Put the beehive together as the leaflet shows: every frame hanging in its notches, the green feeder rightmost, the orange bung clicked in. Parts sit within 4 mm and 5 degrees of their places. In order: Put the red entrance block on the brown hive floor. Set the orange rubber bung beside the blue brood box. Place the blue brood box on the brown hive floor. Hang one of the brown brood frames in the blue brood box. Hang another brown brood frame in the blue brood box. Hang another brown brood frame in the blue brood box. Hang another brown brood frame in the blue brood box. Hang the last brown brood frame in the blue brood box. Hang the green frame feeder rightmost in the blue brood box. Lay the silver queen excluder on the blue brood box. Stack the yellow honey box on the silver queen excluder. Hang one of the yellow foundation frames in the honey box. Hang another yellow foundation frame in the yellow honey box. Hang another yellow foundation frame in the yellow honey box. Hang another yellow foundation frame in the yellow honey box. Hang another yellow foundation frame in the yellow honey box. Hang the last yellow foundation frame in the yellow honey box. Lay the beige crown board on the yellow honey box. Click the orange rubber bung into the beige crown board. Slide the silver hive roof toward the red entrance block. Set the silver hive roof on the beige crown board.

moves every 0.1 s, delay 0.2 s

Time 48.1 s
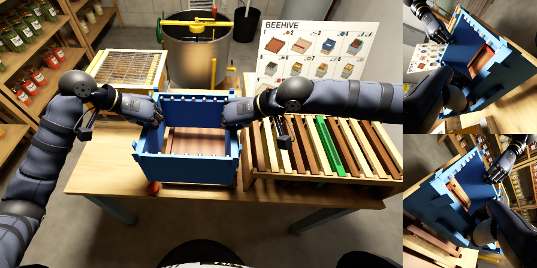C554 R527615343502594534400500505005t516533624i516561625m506545563r490543556l478541551e620552294 L462615347501594534400499505014t516467624i522438625m504437625r488437621l472441609e402608277

R504500528 L504500528
R503500524 L503500523
R503498517 L503498516
R502497508 L502497508
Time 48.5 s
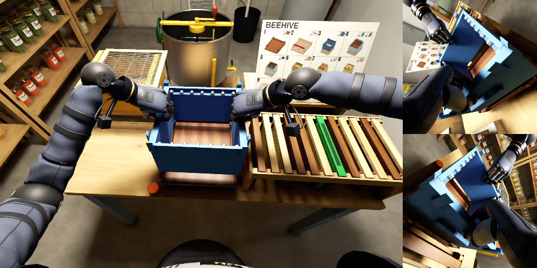C554 R532616353502594534400500504005t516533624i516561625m506545563r490543556l478541551e619552294 L467617357501594533400499505014t516467624i522438625m504437625r488437621l472441609e409606284

R501496502 L501496502
hold
hold
hold
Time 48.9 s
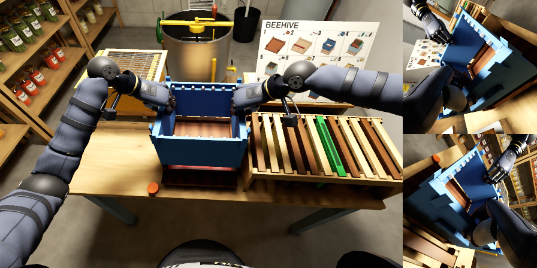C554 R533616359502594534400500504005t516533624i516561625m506545563r490543556l478541551e618553296 L468617362501594534400499505014t516467624i522438625m504437625r488437621l472441609e412605288

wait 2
R500496497 L500496497
hold
R500496497
hold
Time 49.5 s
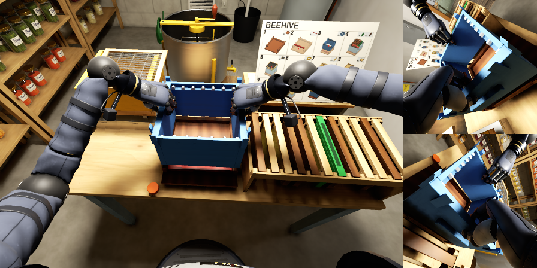C554 R533616358502594534400500505005t516533624i516561625m506545563r490543556l478541551e618553296 L468617362501594534400499505014t516467624i522438625m504437625r488437621l472441609e412605288

Lt502467485l501500500
L500497498500499500500
R500499499
R500502499501500501500 L500499497501499501500
R500505498502499502500 L500502497
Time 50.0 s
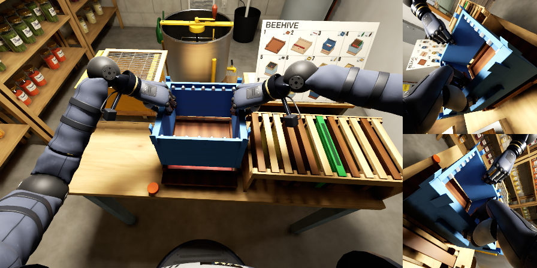C554 R533616358502594534400500505005t516533624i516561625m506545563r490543556l478541551e618553296 L468617362501594534400499504014t516467624i522438625m504437625r488437621l473441609e412605287

R501507498 L500505497502499501500
R500509498 L500508497
R500511498 L500510498
R500509498 L500509498
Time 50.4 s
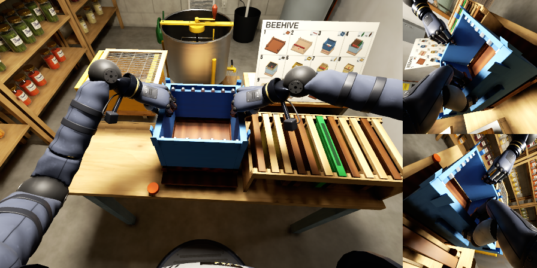C554 R533619358500594535400499504005t516533624i516561625m506545563r490543556l478541551e618555295 L468619361499594535400498503014t516466624i522438625m504437625r488437621l473441609e411606286

R500506499 L500506498
hold
hold
L500501499
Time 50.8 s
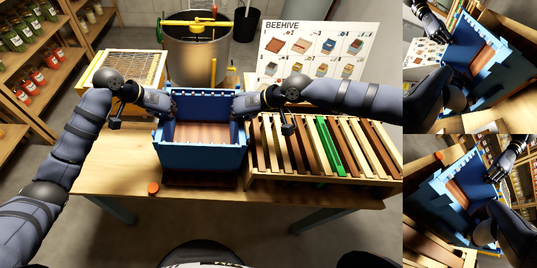C554 R533624359500593536400499504005t516533624i516561625m506545563r490543556l478541551e618557296 L468623361499593536400498503014t515466624i522438625m504437625r488437621l473441609e411608284

hold
L500497499
hold
hold
hold
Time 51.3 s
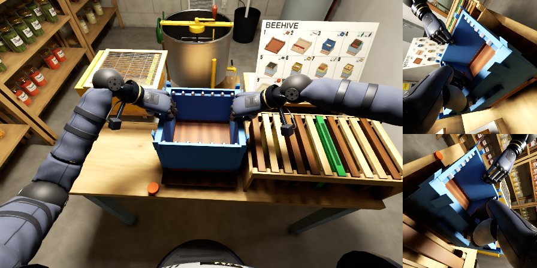C554 R533624359500593536400499504005t516533624i516561625m506545563r490543556l478541551e618557296 L468623361499594535400498503014t515466624i522438625m504437625r488437621l473441609e411607285

L500497499
hold
hold
Lt503468485m501510495r500504499l501501499
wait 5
L500501499t501480493i498511497m500506498r500503499l500499500
R500502499t502524491i504475490 L500503499501500500500t500496499i500502500m500501500r500501500l500499500
R500502500t500508498i501491498 Lt500501500i500499500m500499500r500499500
R500501500499500500500t500499500i500501500 L500501500499500501500t500502500i501497500m500497500r500497500l500498500
R500498500t501498500i501502500 L500498500t500503500i500496500m500496500r500496500l500496500
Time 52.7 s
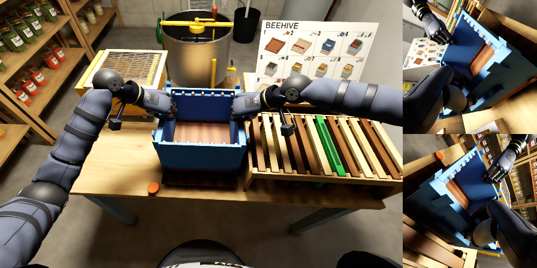C554 R533624359500593536400499504006t515533624i515562625m506545563r490543556l478541551e618557296 L468624362500593537400498503016t515468625i522437626m505436626r488436622l473441608e411608285

R500493500500500500500t501497500i501503500 L499493500t500507500i500494500m500494500r500493500l500491500
R501484499501500500500t501496500i501503500 L498483500t500510500i500493500m500493500r500492500l500489501
R504477498t500495500i500503500m500499503r500499502l500499501 L495475500i499495500m499495500r500495500l500489501
R512476494t500497500i499501500m500499505r500498504l500500503 L487472501501500499500t500504500
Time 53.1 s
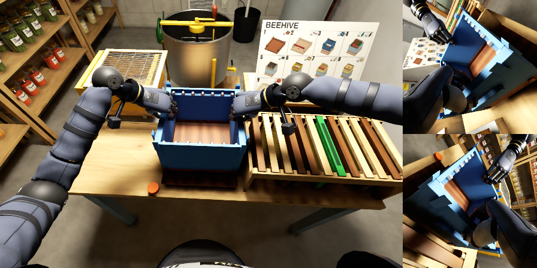C554 R533622358500594535400499504010t516530624i516565626m506545563r490543556l478541551e618557296 L468622361499594535400497503026t515473625i522432626m505431626r488431622l473435608e411607285

R519477490m500499505r500499503l500500503 L477473502
R527484483496500500500m500499505r500500503l500500503 L464478503502500499500
R531493478493501500500m500499505r500500503 L455484503503501499500l500499500
R528505477491501500500i499500500m500500505r500500503l501498504 L454489503503501499500
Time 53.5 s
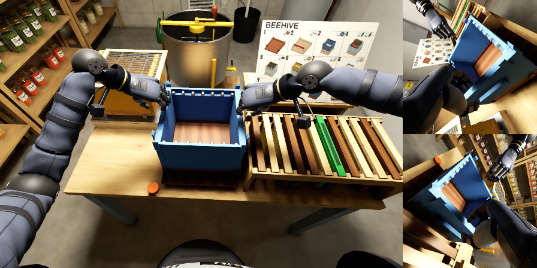C554 R540612355500594535400499504014t516526624i515567626m506544568r490542559l478541554e622553291 L461610362500593537400498503036t515479625i521428626m504427626r488427622l473426609e408603288

R523515479490501499500m500500502 L458492503503500500500
R515522485491501499500t499500500m500500502r500500502e503502494 L469495502502500500500
R508526490493501499500m500500502r500500502l500500502 L481497502
R503522495496500500500 L491498501
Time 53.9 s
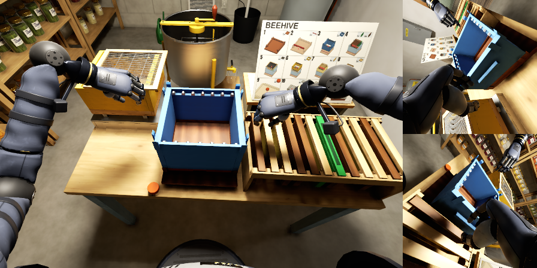C554 R551616345501597523400500505014t516526624i515567626m506543572r490542562l478539558e629553281 L442605364501591541400499504036t515479625i521428626m504427626r488427622l473425609e398599284

R501517499498500500500
R500508500r500499501l501500501 L500500500
hold
R500500500r500499501
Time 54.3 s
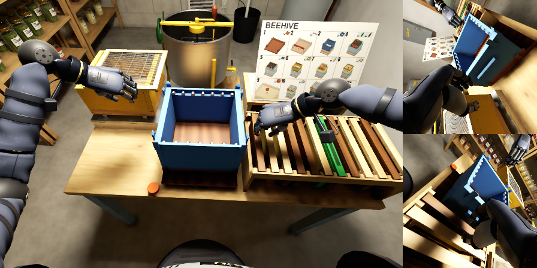C554 R552625343501599517400500506014t515526624i515567626m506543574r490542564l478539559e628555281 L438605364501591541400499504036t515479625i521428626m504427626r488427622l473425609e396597283

Rr500499501
hold
hold
hold
R500500501 L500500501
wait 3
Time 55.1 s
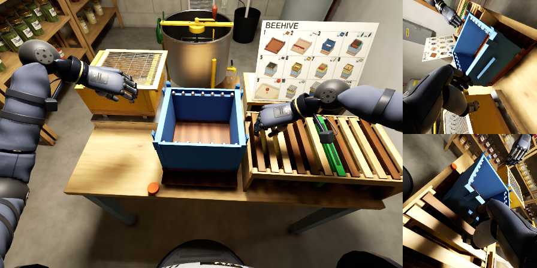C554 R552625344501599517400500506014t515526624i515567626m506543574r490540566l479539560e628556282 L438605364501591541400499504036t515479625i521428626m504427626r488427622l473425609e396597283

R498502500
R496504500
R495507500 L500500500
R494509500t500504500i500494500
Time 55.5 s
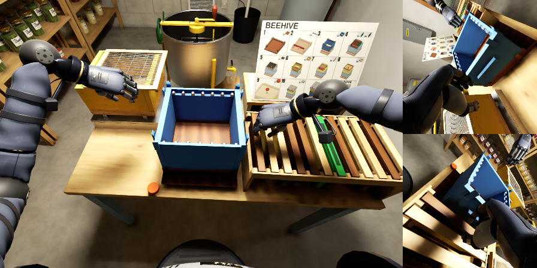C554 R552625344501599517400500506014t515526624i515567626m506543574r490540566l479539560e628556282 L438605364501591541400499504036t515479625i521428626m504427626r488427622l473425609e396597283

R494511500t500505500i501494500
R495511500i501493500
R497509500t500504500i501493500
R500507500t500501500i500499499
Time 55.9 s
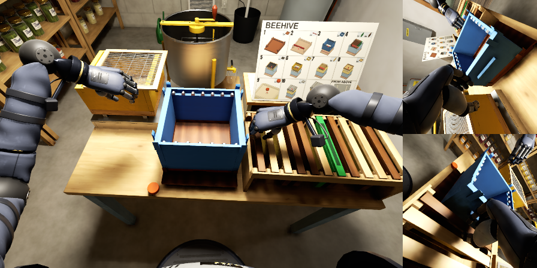C554 R549629344501599517400500506008t515530624i515562626m506543574r490540566l479539560e627557284 L438605364501591541400499504036t515479625i521428626m504427626r488427622l473425609e396597283

R500506500t501507498i501491497m500500499r500500499l500500499
Rt502510497i502489496m500500497r500500497l500500497
Rt502512497i502488497
R501499499t502513497i502488497m500500497r500500497
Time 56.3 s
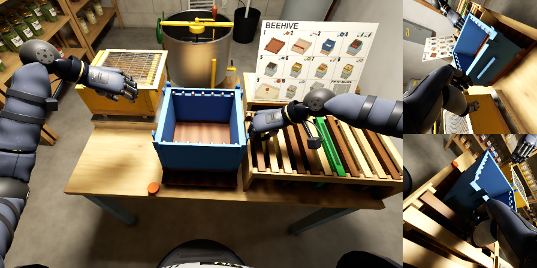C554 R549632344501598517400500506009t515529625i515561626m506543574r490540565l479539559e626559285 L438605364501591541400499504036t515479625i521428626m504427626r488427622l473425609e396597283

R502495499t502514496i502487496m500500497r500500497l500500498
R503488499t501515496i502485495m500500497l501501498
R505478500t501516495i502483494m500500497r500501497l501501498
R506469500t502517495i503483494m500500497l500501498e506485493
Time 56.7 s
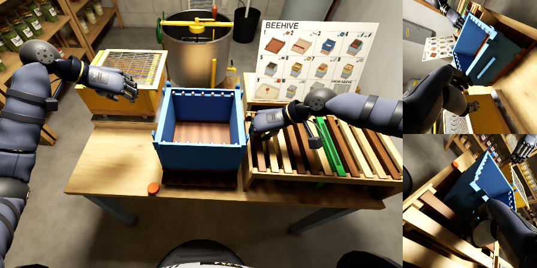C554 R549630344501599517400500506008t515530624i516562626m506544570r490540561l479539556e626558284 L438605364501591541400499504036t515479625i521428626m504427626r488427622l473425609e396597283

R506460499t502518494i503482493m500500497r500501498l500500498
R505453499t502519494i503480493m500500497r500501498l500500498
R503449500
R501446500500500500500t502521493i504479492m500501498r500501498l500501498
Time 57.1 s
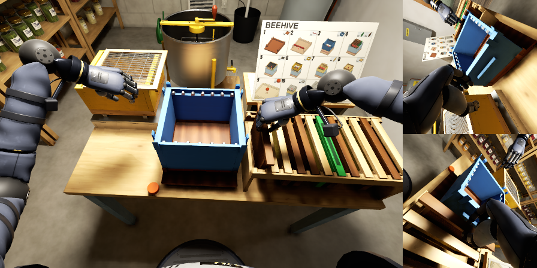C554 R552616343501598517400500506008t515530624i515561626m507544566r490541559l479540554e629553281 L438605364501591541400499504036t515479625i521428626m504427626r488427622l473425609e396597283

R501445500
R500446500e499484501
R496450502e496482505 Le502503500
R491455504m500500499r499501499
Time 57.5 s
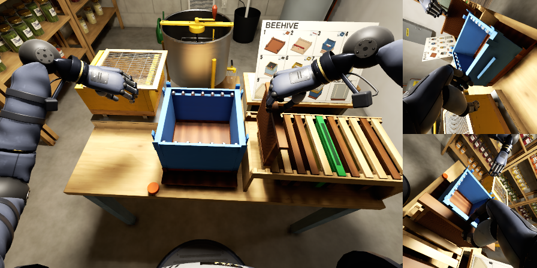C554 R553592344501598518400500506008t515530624i517561626m507545564r490542557l478541552e630548279 L438605364501591541400499504036t515479625i521428626m504427626r488427622l473425609e396597283

R482465509
R473474514
R464485519
R457494521500499500500e471490535
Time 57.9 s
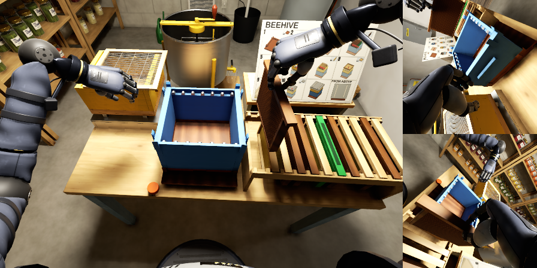C554 R547575346501598517400500506008t514530624i517561626m507545563r490543556l478541551e627540284 L438604364501591541400499504036t515479625i521428626m504427626r488427622l473425609e396598284

R452499520t504521493e467490535
R450501518e466493532
R448503514e464495530
R447504510e464494526
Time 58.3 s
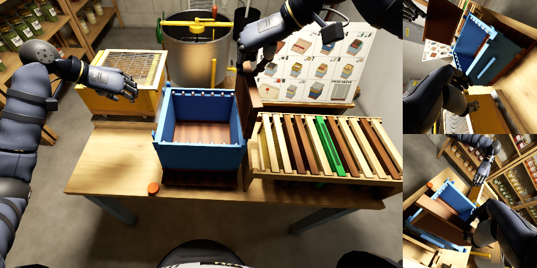C554 R528572355501599517400500505008t515530624i517561626m507545563r490543556l478541551e614536298 L438605364501591541400499504036t515479625i521428626m504427626r488427622l473425609e397598283

R447505507e462495524
R446505505e460496522
R446506505e458497520
R448505505e457497517
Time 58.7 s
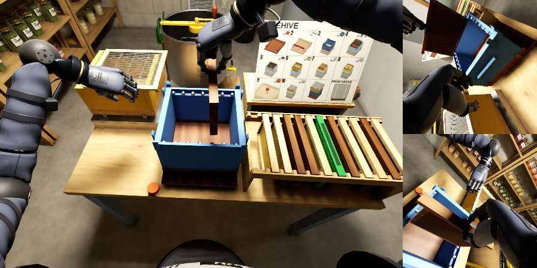C554 R505574359501599517400501505008t515530624i517561626m507545563r490543556l478541551e598534311 L438605364501591541400499504036t515479625i521428626m504427626r488427622l473425609e397598283

R455505504e461498513
R464503503e469500509
R475502502501500501500e478501506
R485501501e486500503
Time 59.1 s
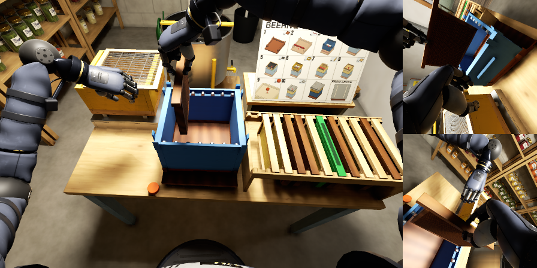C554 R484577361502599517400501505008t515530624i517561626m507545563r490543556l478541551e579532318 L439605364501591541400499504036t515479625i521428626m504427626r488427622l473425609e397598283

R493501500t504521493
hold
hold
hold
